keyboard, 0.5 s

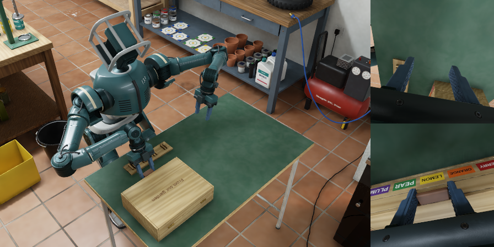R -172 1248 1122, 25 94 -25, 74 -2 67, 50. L 80 1152 1406, -15 98 -14, 69 0 -72, 59. Base. Camera 1333, 0 65 76, 100 0 0

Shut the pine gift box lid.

R> d1 r2 x3
